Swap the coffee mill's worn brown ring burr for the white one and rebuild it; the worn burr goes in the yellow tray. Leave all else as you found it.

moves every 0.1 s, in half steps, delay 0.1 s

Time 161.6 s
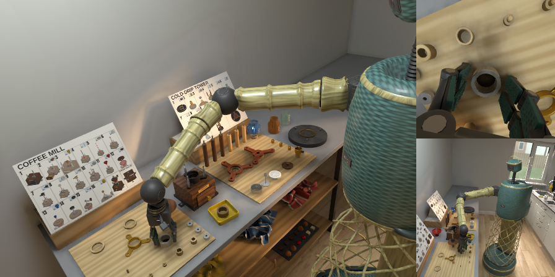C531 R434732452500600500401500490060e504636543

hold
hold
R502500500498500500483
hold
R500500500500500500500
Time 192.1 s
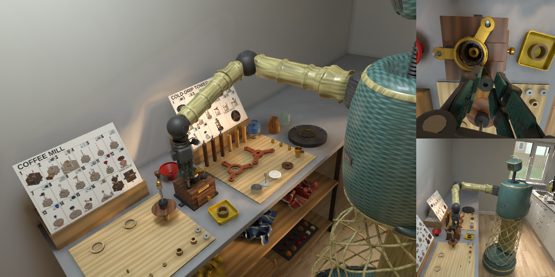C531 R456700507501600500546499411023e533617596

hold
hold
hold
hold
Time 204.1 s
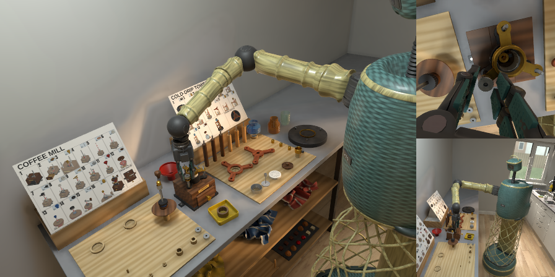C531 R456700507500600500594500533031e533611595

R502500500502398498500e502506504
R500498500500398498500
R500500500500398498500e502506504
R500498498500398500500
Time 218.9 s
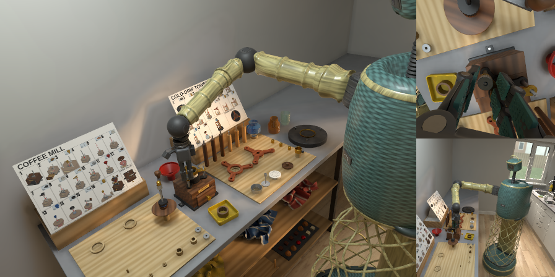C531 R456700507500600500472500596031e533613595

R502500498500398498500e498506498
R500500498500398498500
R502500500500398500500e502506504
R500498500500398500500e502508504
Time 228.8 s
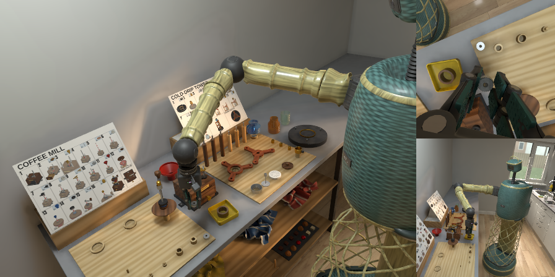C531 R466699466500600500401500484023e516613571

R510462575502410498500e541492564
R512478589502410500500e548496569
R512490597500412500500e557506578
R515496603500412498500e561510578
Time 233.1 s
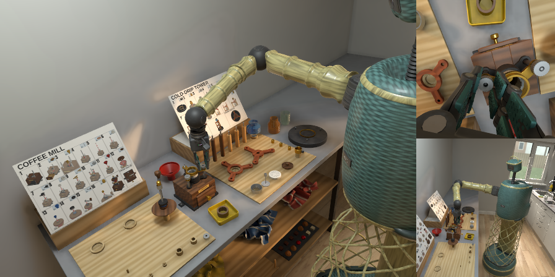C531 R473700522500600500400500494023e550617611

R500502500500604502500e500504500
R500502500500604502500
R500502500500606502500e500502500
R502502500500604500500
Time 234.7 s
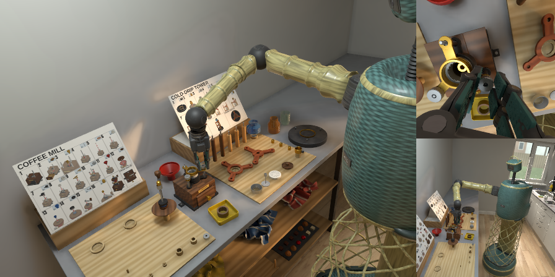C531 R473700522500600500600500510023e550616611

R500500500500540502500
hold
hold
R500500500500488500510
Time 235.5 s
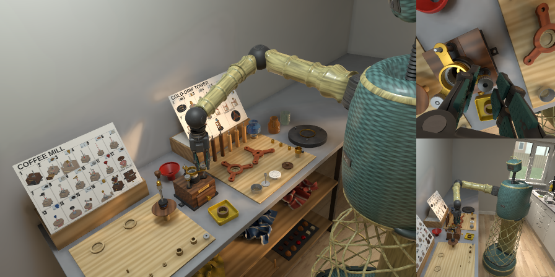C531 R473700522500600500599500514031e550616611

R500498498500398500500e500502500
R500498498500398500500
R502500500502398500500e500502500
R500498498502398500500
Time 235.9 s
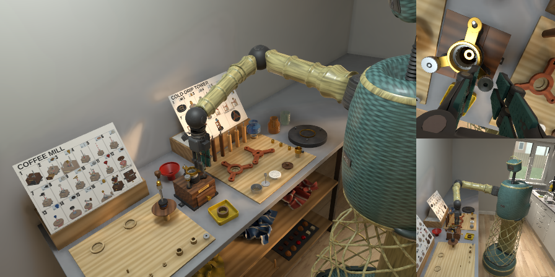C531 R473700522500600500562500578031e550616611

R500500498500398500500e500502500
R500498498500398500500e500504500
R502500500502398498500
R500498500502400500500e498502498
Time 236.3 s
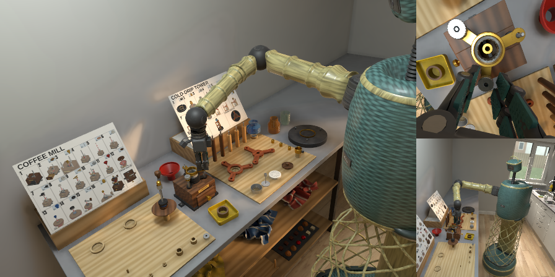C531 R473700522500600500491500600031e550617611

R500498498500398500500
R502500500500398498500e500504500
R500498500500398500500
R500500498500398500500e500502500
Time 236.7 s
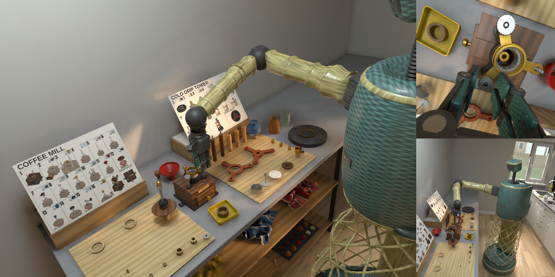C531 R473700522500600500425500566031e550617611

R500498498500398500500e498504498
R500500498502398500500
R500500500502398500500e498502498
R502500500500398500500
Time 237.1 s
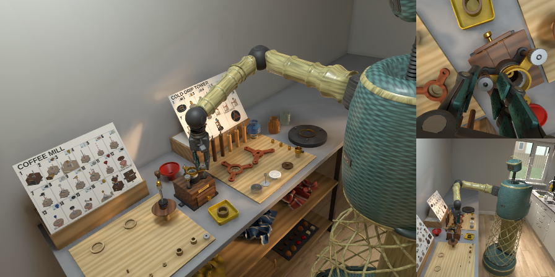C531 R473700522500600500400500496031e550617611

R502498500500400500500e502506502
R502498500500400500500
R500500498500398498500e498502498
R500500498502398498500
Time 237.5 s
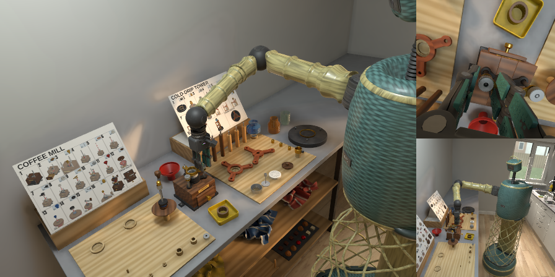C531 R473700522500600500430500428031e550617612

R500500498502398500500e498502498
R500498500500398500500
R502498500500398500500e502504502
R500498500500398500500
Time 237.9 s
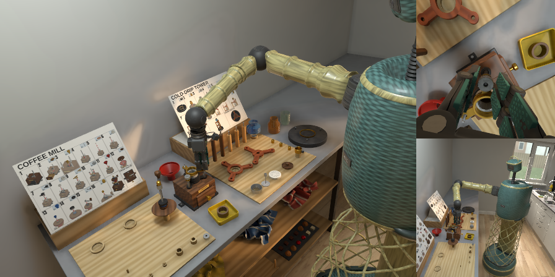C531 R473700522500600500499500400031e550617611

R500500498500418500500e500504500
R500500498500456500500
hold
hold
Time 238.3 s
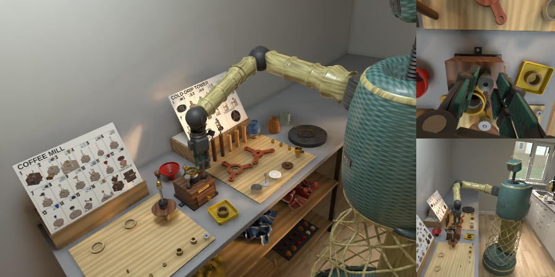C531 R473700522500600500546500411031e550618611

R502498500500502500489
R502498500500508500500
R500500498500544500500
R500500498500582500500e498498498
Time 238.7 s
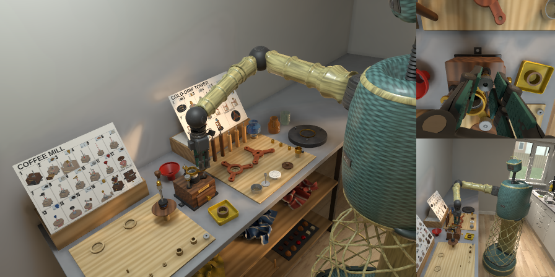C531 R473700522500600500540500408023e550618612

R500500498500600500500e498502498
R500500500500604500500
R500500500500604500500e498502498
R500500500500604500500
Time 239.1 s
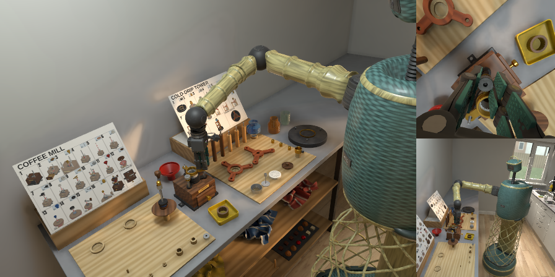C531 R473700522500600500468500405023e550617611

R500500500500604502500e500502500
R500500500500604502500
R500500500500604500500e500500500
R500500500500604500500
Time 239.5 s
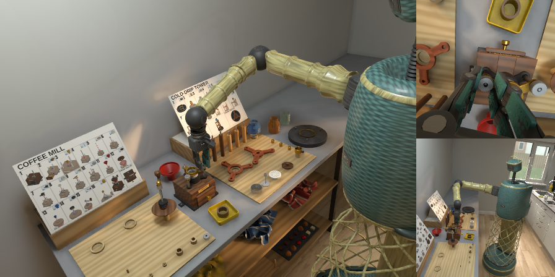C531 R473700522500600500411500455023e550617611

R500500500500604502500e500502500
R500500500500604502500
R500498500500604500500e500500500
R500498500500604500500
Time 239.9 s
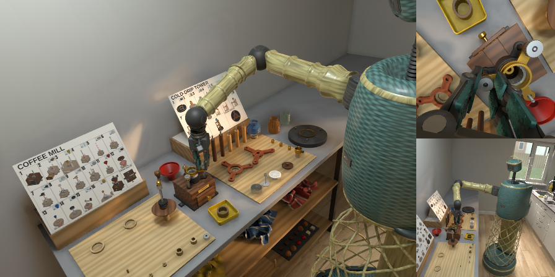C531 R473700522500600500405500531023e550617611

R502498500500604502500e502500502
R502498500500604502500
R502498500500602500500e500500500
R502498500500602500500
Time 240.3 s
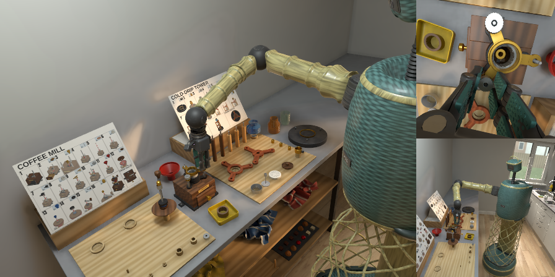C531 R473700522500600500453500589023e550617611

R502498500500604500500e500502500
R502498500500604500500
R502498500500604500500e500498500
R502498500500604500500
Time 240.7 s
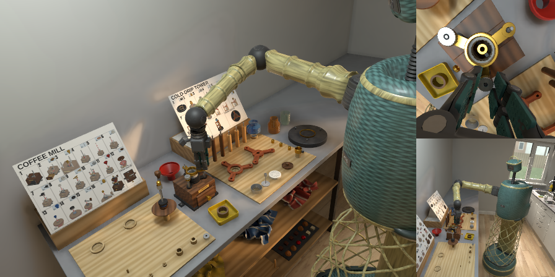C531 R473700522500600500529500596023e550616611

R502498500500604500500e500500500
R502498500500604502500
R502498498500604502500e500502500
R502498498500604500500
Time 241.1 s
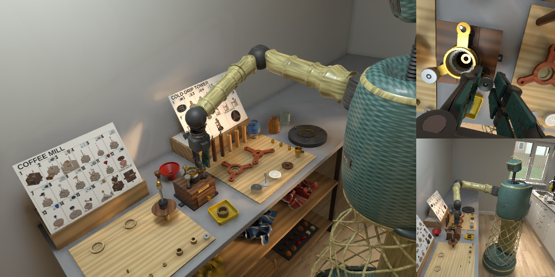C531 R473700522500600500588500548023e550616611

R502498498498604500500e500504500
R502498498500584502500
R502498498500546500500
hold
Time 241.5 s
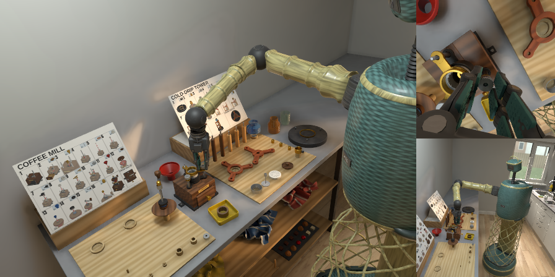C531 R473700522500600501599500484023e550616611

hold
R502498498500488500510
R502498498500470500508
R502498498500440500500e500504500
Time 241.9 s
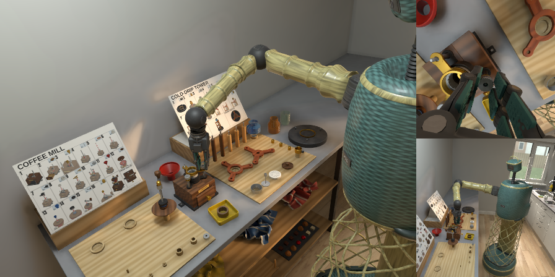C531 R473700522500600500599500488028e550616611

R500500500500414500500
R500500500500402498500e500502500
R500498500500398498500
R500500498500398500500e500502500
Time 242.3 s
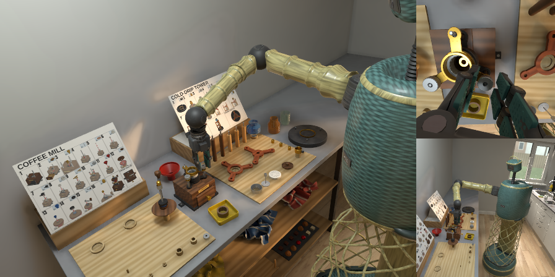C531 R473700522501600500587500549031e550616611

R500498498500398500500e502506504
R502500500500398500500
R500500500500398500500e500504500
R500500498502398500500
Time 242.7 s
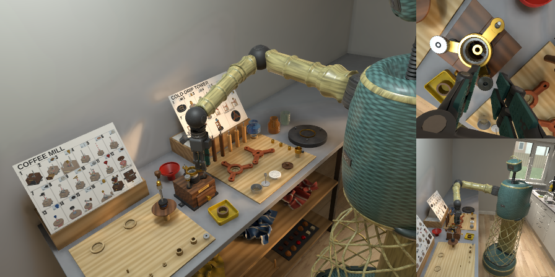C531 R473700522500600500529500596031e550616611

R500498498502398500500e498502498
R500498498500398500500
R500498500500398500500e502502502
R500498500500398500500
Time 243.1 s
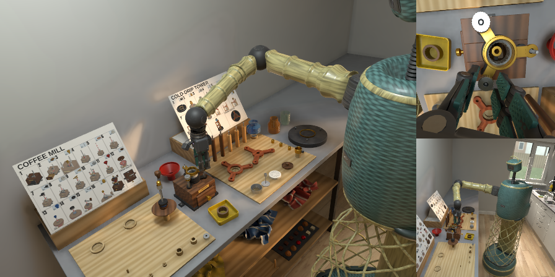C531 R473700522500600500455500589031e550617611

R500500500502398498500e498502498
R500500498502400500500
R502500498500398500500e500504500
R502498498500398500500
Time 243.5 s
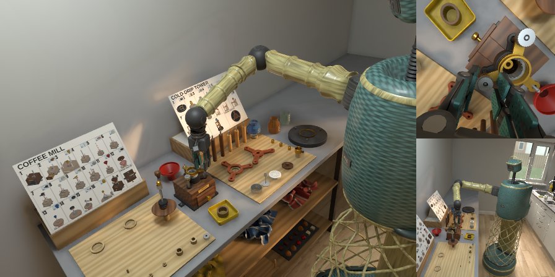C531 R473700522500600500406500533031e550617611

R500498500500398500500e500504500
R500498500500398500500
R500500500502398498500e498504498
R502500498502398500500
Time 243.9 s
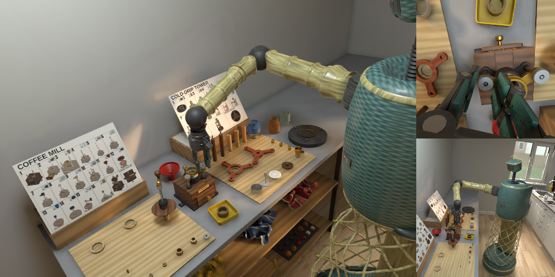C531 R473700522500600500409500459031e550617611

R500500498500400500500e500502500
R500498500500400500500
R500500500500398498500e498502498
R502500498500398498500
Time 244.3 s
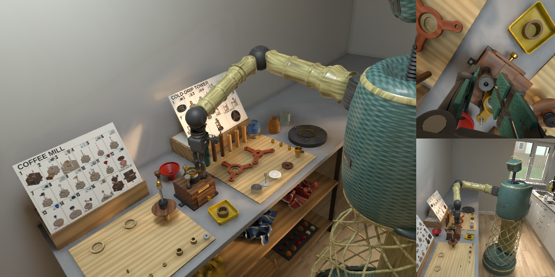C531 R473700522500600500462500408031e550617611

R500500498500398500500e500502500
R502498498500398500500e500504500
R502498500500418500500
R500500500500458500500
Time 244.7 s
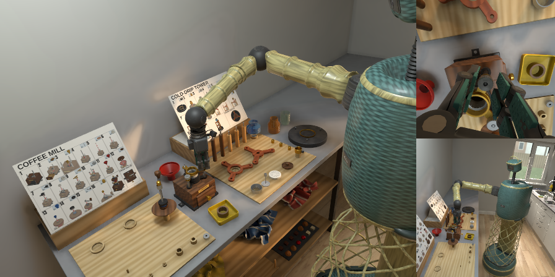C531 R473700522500600500535500406031e550617611

hold
hold
hold
R502498498500500500489
R502498498500508500500
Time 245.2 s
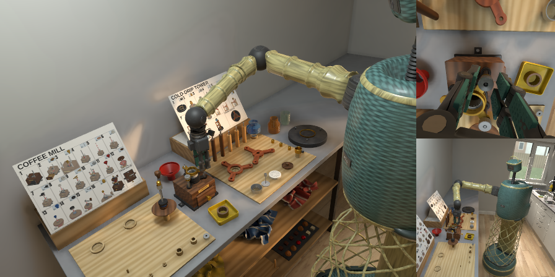C531 R473700522500600500545500411031e550617611

R500500500500544500500e498504498
R500500498500582500500
R500500500500600502500e500502500
R500500500500604502500
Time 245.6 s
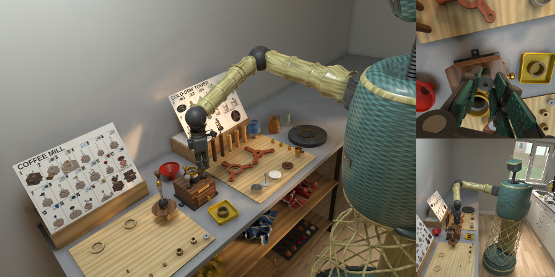C531 R473700522500600500515500401023e550617611

R500500500500604500500e500502500
R500500500500604500500
R500500500500604500500e500500500
R500500500500604502500e500502500
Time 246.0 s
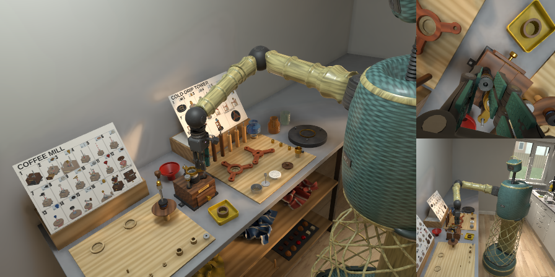C531 R473700522500600500442500419023e550617611

R500500500500604502500
R500498500500604500500e500498500
R500498500500604500500
R500498500500604502500e500502500
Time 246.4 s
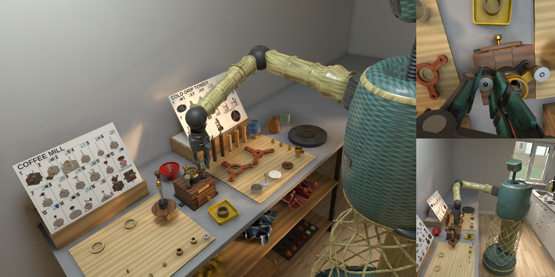C531 R473700522500600500401500483023e550617611

R500498500500604502500
R500498500500604500500e498502498
R500498500500604500500
R500498500500604502500e500502500
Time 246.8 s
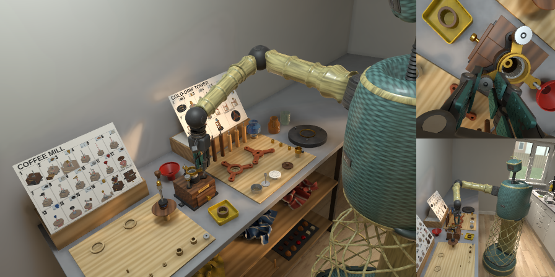C531 R473700522500600500418500557023e550617611

R502498500500604502500
R500498500500604500500e500500500
R500498500500604500500
R500498500500604502500e500502500
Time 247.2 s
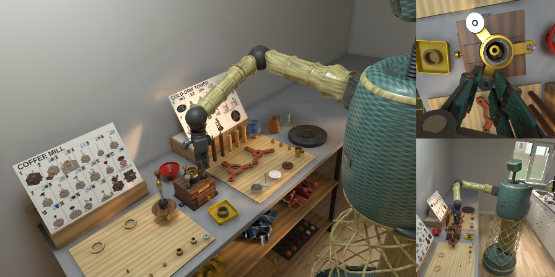C531 R473700522500600500481500598023e550617611

R500498500500604502500
R500498500500604500500e500498500
R500498500500604500500
R500498500500604502500e502500502
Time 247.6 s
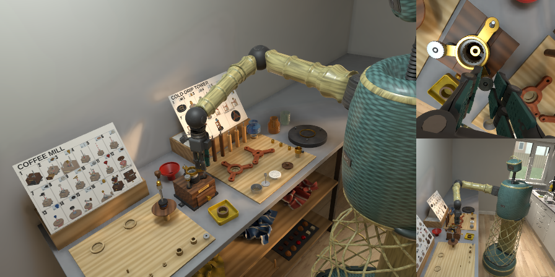C531 R473700522500600500555500584023e550617611

R500498500500604502500
R500498500500604500500e500498500
R500498500500604500500
R500498500500584502500e502498502
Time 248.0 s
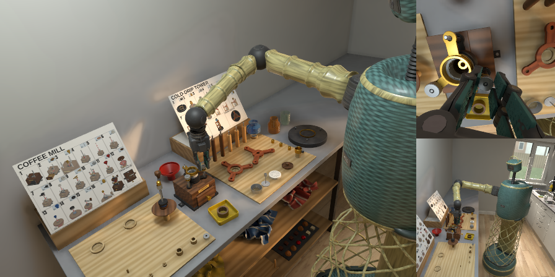C531 R473700522500600500598499521023e550616611

R502498500500544502500
hold
hold
R500498500500488500508
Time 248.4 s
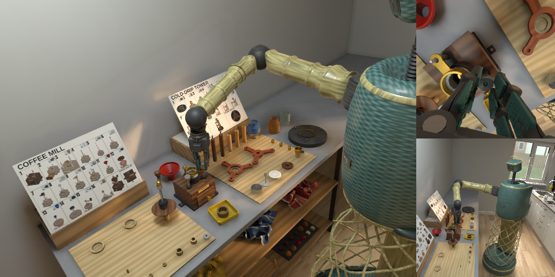C531 R473700522500600500598500482023e550616611

R500498500500470500500
R502498500500440500500e500502500
R502500498500414500500
R500500498502400500500e498502498
